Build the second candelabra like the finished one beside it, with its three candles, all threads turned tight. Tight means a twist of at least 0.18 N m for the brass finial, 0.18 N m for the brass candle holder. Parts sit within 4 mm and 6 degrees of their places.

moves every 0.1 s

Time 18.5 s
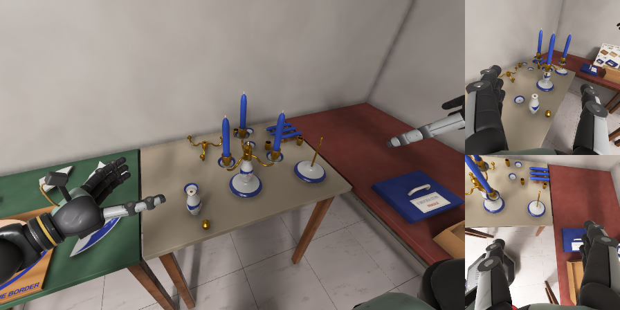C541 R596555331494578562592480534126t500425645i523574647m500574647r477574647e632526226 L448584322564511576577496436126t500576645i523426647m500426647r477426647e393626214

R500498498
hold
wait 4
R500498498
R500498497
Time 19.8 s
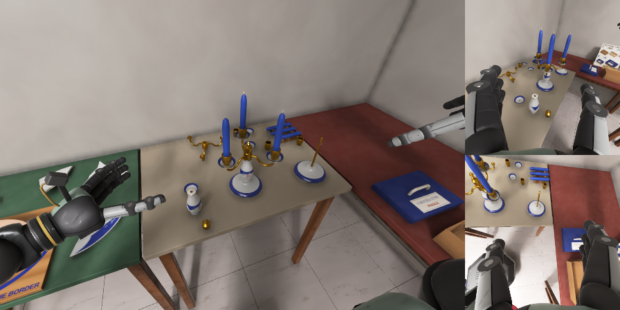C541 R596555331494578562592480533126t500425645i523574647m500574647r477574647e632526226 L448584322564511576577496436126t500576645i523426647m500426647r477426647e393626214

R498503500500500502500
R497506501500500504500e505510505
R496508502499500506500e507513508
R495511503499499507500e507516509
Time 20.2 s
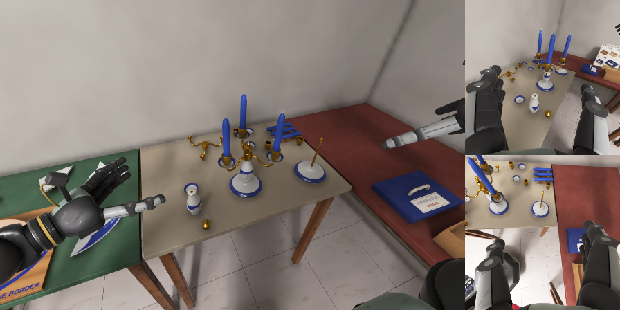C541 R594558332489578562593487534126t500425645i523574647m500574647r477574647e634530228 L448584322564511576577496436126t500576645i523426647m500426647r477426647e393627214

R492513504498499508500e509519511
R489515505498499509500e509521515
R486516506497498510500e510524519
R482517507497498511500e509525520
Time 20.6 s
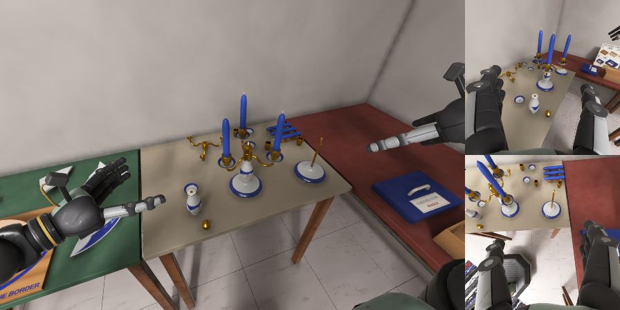C541 R589565335476578558593501537126t500425645i523574647m500574647r477574647e638540234 L448585322564512576577496436126t500576645i523426647m500426647r477426647e393627213

R478517507496497511500e508525524
R474517508496496511500e507526527
R470517509495495510500e505523533
R467515508495494509500e504521534
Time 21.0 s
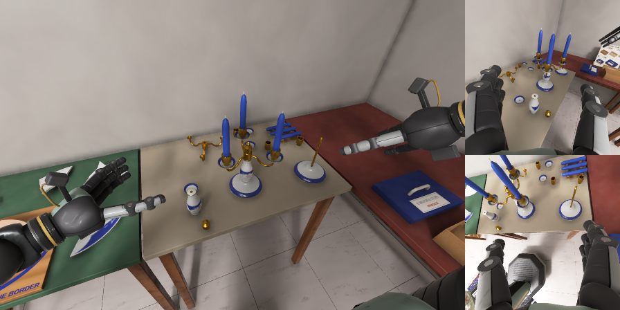C541 R576573339460577551589518542126t500425645i523574647m500574647r477574647e641551246 L448585321564512576577496436126t500576645i523426647m500426647r477426647e393627213

R464513507495494508500e500519537
R462512506495493506500e499516540
R460510505494492505500e497509542
R460508503494493503500e494504542
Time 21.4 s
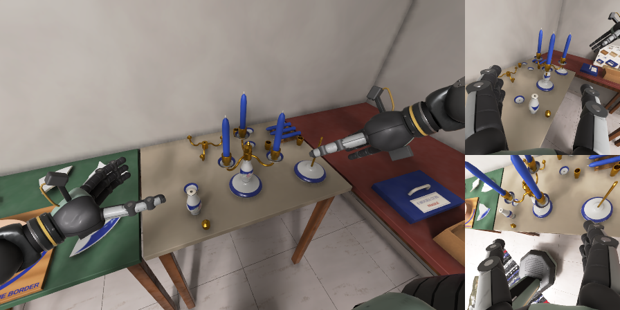C541 R560578341449577539582530549126t500425645i523574647m500574647r477574647e640557263 L448584321564512576577496436126t500576645i523426647m500426647r477426647e393627213

R461506501495493501500e492500542
R464505500495493499500e490495541
R468504499496493497500e489489538
R471504498497494494500e487483535
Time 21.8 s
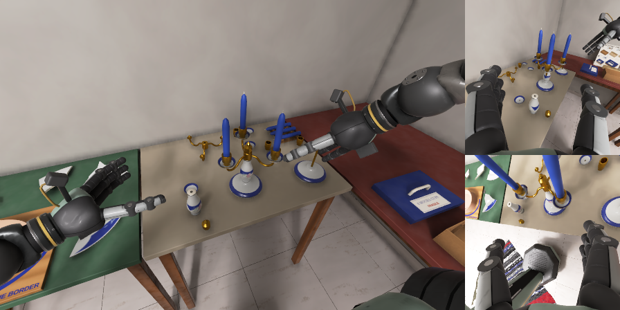C541 R545581342448581528578531555126t500425645i523574647m500574647r477574647e636555280 L448584321564512576577496436126t500576645i523426647m500426647r477426647e393627213

R476503498497496493500e486480532
R481502498498497492500e485478527
R487501499499498490500e485472524
R493500500499500489500e486467518
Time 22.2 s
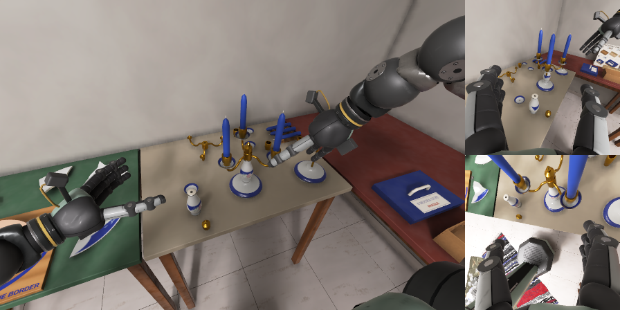C541 R539582341459588524579521557126t500425645i523574647m500574647r477574647e630545292 L448585321564512576577496436126t500576645i523426647m500426647r477426647e394627213

R497500500500502489500e487466512
R502499501501503490500e488469507
R506498502501503490500e487470505
R510496503502504490500e488470501
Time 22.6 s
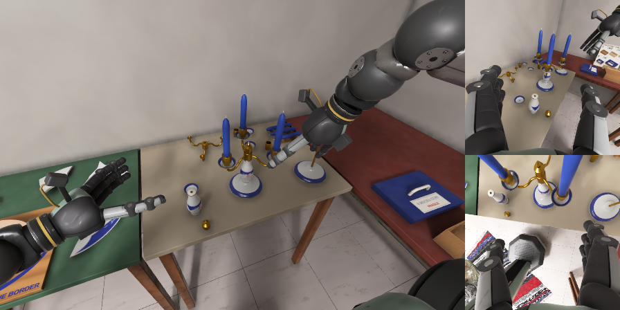C541 R541582343474593527584508553126t500425645i523574647m500574647r477574647e625531296 L448584321564511576577496436126t500576645i523426647m500426647r477426647e394627213

R512495504502505490500e489471499
R513494503502506491500e490473497
R514494503502506491500e491475496
R514494502503505493500e491479494
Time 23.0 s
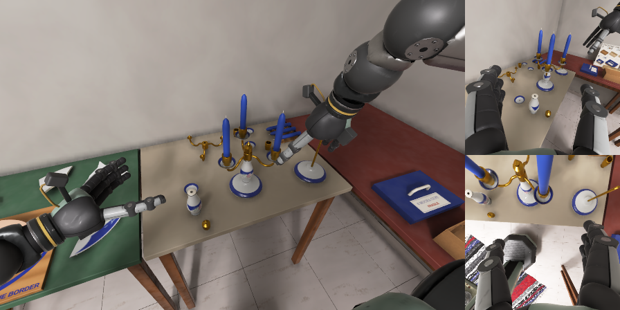C541 R547580345489594531589495546126t500425645i523574647m500574647r477574647e621520294 L448584321564511576577496436126t500576645i523426647m500426647r477426647e394627213

R513494502503505494500e494482493
R512494502502505495500e494484494
R510495501501504496500e495487495
R507496500501503497500e496491497
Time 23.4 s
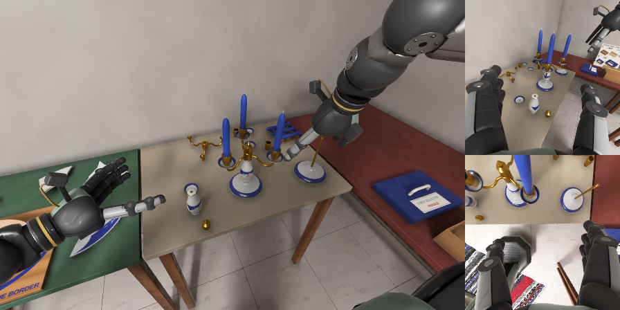C541 R552578346498594534591488539126t500425645i523574647m500574647r477574647e619513291 L448584321564511576577496436126t500576645i523426647m500426647r477426647e394627213

R504497500e497494498
R502498499
R501499499
hold
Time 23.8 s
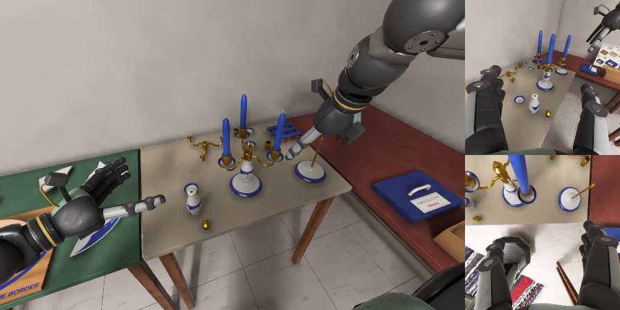C541 R553577346499594535591487539126t500425645i523574647m500574647r477574647e619512290 L448584321564511576577496436126t500576645i523426647m500426647r477426647e393627213

hold
L500495499504501507500
L499491498507502516500
L498489498511503527500
L498488498513504534500
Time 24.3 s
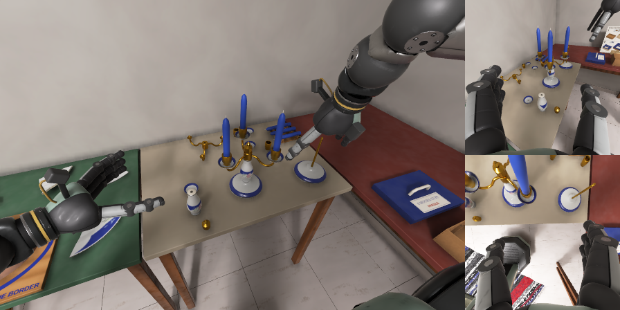C541 R553577346499594535591487539126t500425645i523574647m500574647r477574647e619512290 L448582321562519576573520435126t500576645i523426647m500426647r477426647e387621218

L496489498513506536500
L494491498513508538500e462450521
L493493497512510539500e459438514
L492494496510512538500e464433512
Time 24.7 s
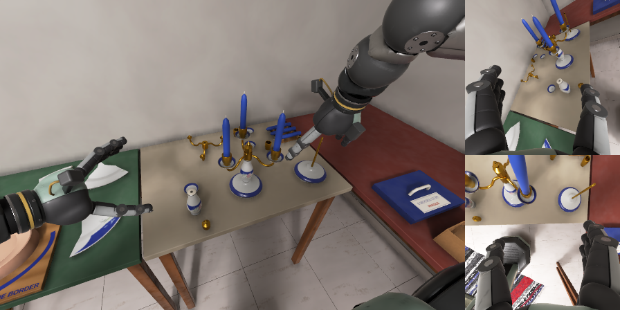C541 R553577346499594535591487539126t500425645i523574647m500574647r477574647e619512290 L445578320555538575541566437126t500576645i523426647m500426647r477426647e370600226

L490495496508513538500e471433512
L488497496507514537500e480439512
L486498496506516537500e487442512
L486500496504518536500e492444511
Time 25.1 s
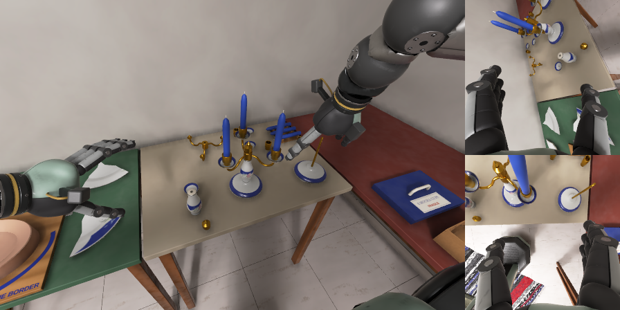C541 R553577346499594535591487539126t500425645i523574647m500574647r477574647e619512290 L440578319542558570484580443126t500576645i523426647m500426647r477426647e361573230

L485501496503518535500e495447508
L484502495502519534500e498453507
L483502495501521533500e501457506
L482503495500522532500e501460502
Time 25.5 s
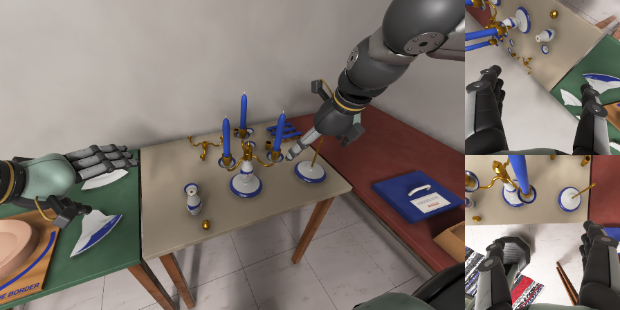C541 R553577346499594535591487539126t500425645i523574647m500574647r477574647e619512290 L433580317527574562431559458126t500576645i523426647m500426647r477426647e359552233

L481504494500525531500e503463498
L480505494500527530500e503465493
L478505493501528528500e502470486
L474506493501530527500e501476482
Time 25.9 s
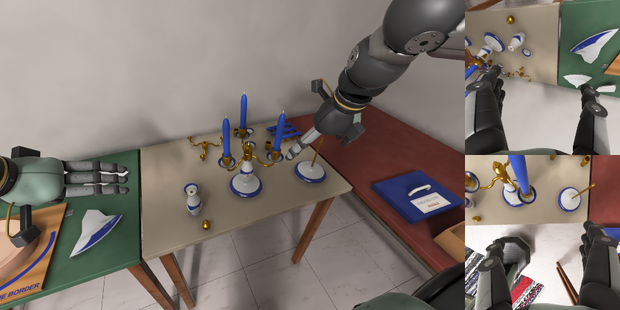C541 R553577346499594535591487539126t500425645i523574647m500574647r477574647e619512290 L423583315513583555403521492126t500576645i523426647m500426647r477426647e360537229

L471508492501531525500e499485477
L469508491502530522500e497499476
L468509491502531521500e495509477
L467510491500531522500
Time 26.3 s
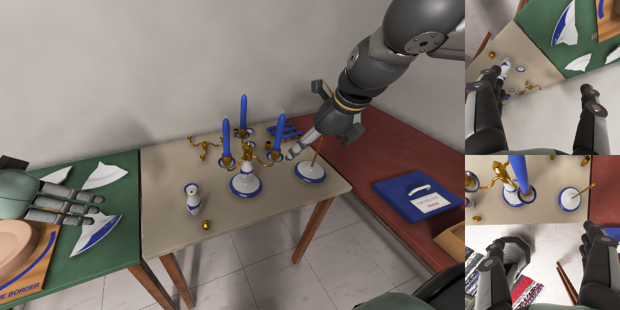C541 R553577346499594535591487539126t500425645i523574647m500574647r477574647e619512290 L410586312508585552408486537126t500576645i523426647m500426647r477426647e359536218

L468509491499531523500
L471509492498532524500e499500490
L472509492497533524500e503490492
L474507493495533525500e504483496
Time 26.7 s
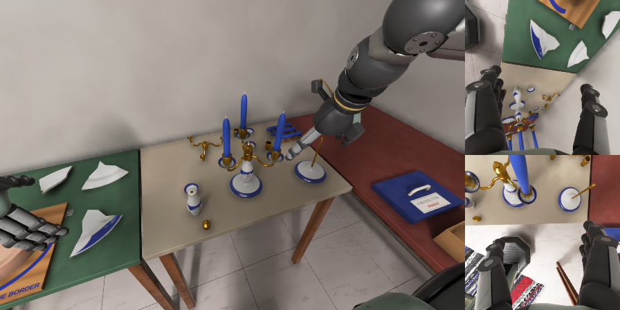C541 R553577346499594535591487539126t500425645i523574647m500574647r477574647e619512290 L397591309502588547445462574126t500576645i523426647m500426647r477426647e359536213

L474507493494532525500e505481499
L475507493493532524500e505484503
L476507494491532524500e505484506
L477507494490532523500e505486508
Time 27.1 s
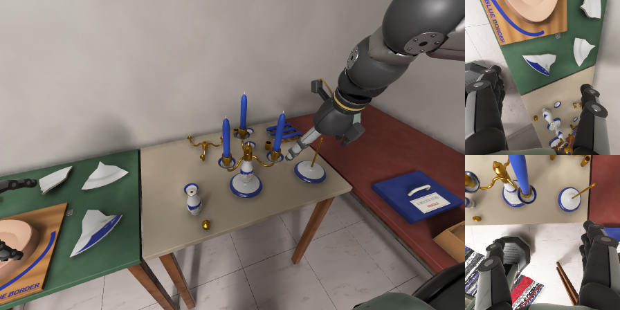C541 R553577346499594535591487539126t500425645i523574647m500574647r477574647e619512290 L385595306489592539501461592126t500576645i523426647m500426647r477426647e361529213

L482505494490527519500
L486504495492520515500
L490503496494515510500
L494502498496510507500
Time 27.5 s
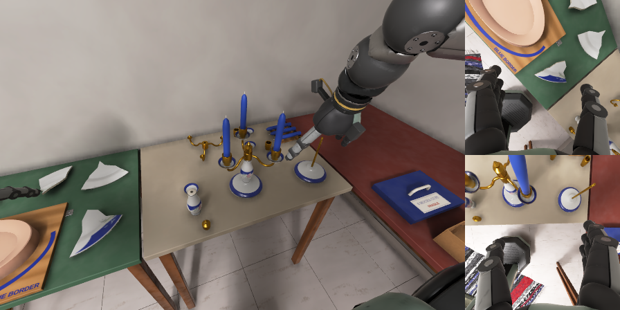C541 R553577346499594535591487539126t500425645i523574647m500574647r477574647e619512290 L378597304480592532539477589126t500576645i523426647m500426647r477426647e362526216

L496501498498506504500
L498500498498504503500
hold
hold
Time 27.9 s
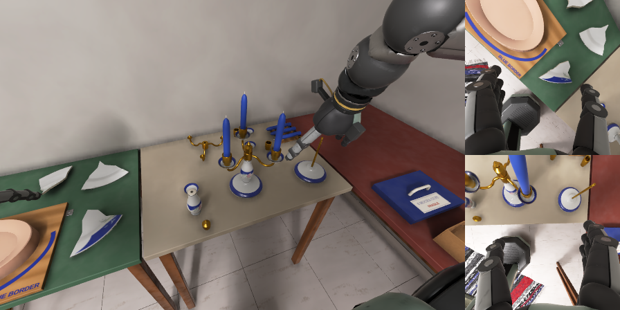C541 R553577346499594535591487539126t500425645i523574647m500574647r477574647e619512290 L377597304477592531546482587126t500576645i523426647m500426647r477426647e362526217

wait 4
L501498499
hold
hold
hold
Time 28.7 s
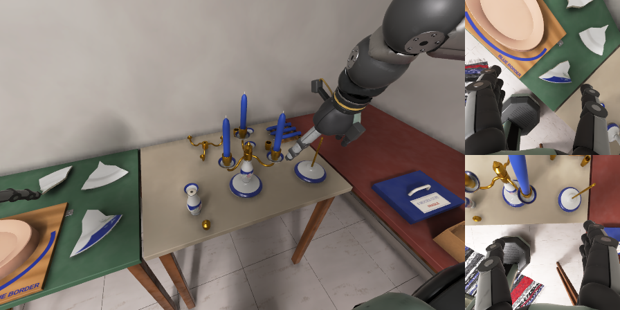C541 R553577346499594535591487539126t500425645i523574647m500574647r477574647e619512290 L377597304477592531545482587126t500576645i523426647m500426647r477426647e362525217

B501498500
B502492500
B504483500
R503501500500500500500 L503499500 B507473500
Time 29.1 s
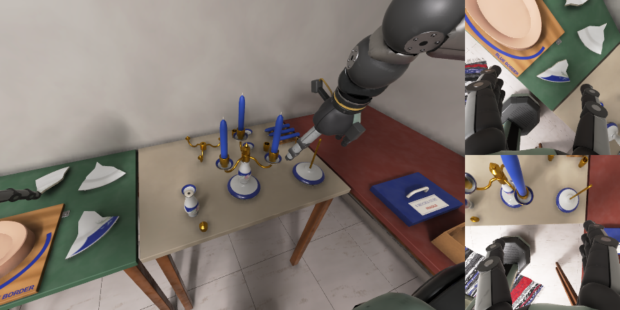C541 R553577347499594535591486539126t500425645i523574647m500574647r477574647e619512290 L378597304478592531545481587126t500576645i523426647m500426647r477426647e362526217

B509464500
R504501501 B511455501
B513449501
B514445501
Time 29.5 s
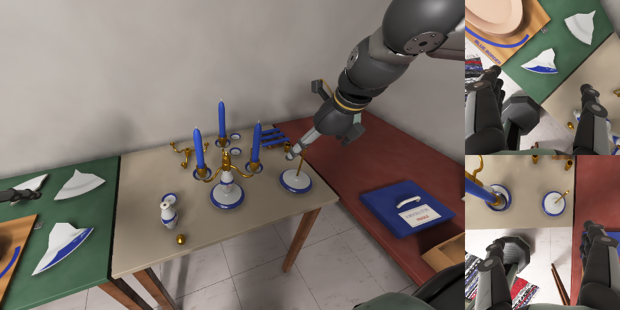C541 R553577346499594535591486539126t500425645i523574647m500574647r477574647e617512289 L377597304478592531546482587126t500576645i523426647m500426647r477426647e360525215

B515441500
B516437500
B517435501
B517432501
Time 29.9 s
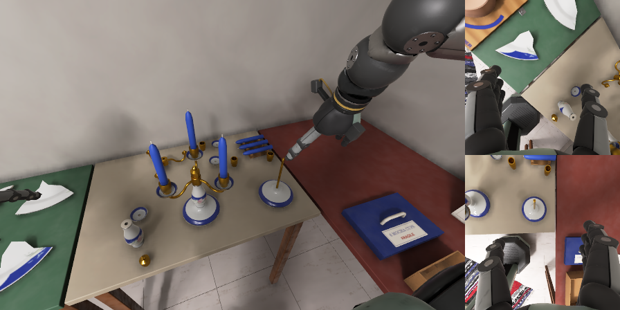C541 R553577346499594535591486539126t500425645i523574647m500574647r477574647e616512288 L377597304478592531545482587126t500576645i523426647m500426647r477426647e359526215

B517433500
B516435500
B516439501
B514444501
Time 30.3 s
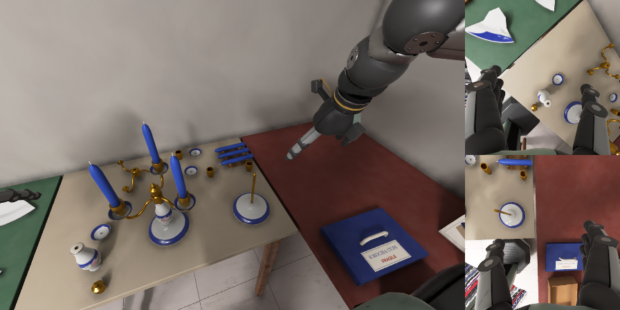C541 R553577346499594535591487539126t500425645i523574647m500574647r477574647e616512288 L377597304477592531545482587126t500576645i523426647m500426647r477426647e358525214

B513449500
B511455500
B510463501
B508471501
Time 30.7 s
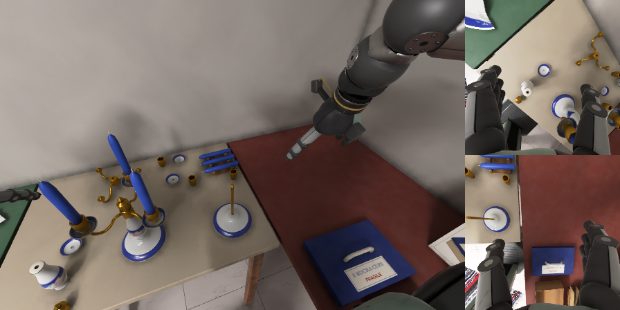C541 R553577346499594535591487539126t500425645i523574647m500574647r477574647e617512289 L377597303477592531545482587126t500576645i523426647m500426647r477426647e360525215

B505481500
B502489500
hold
hold
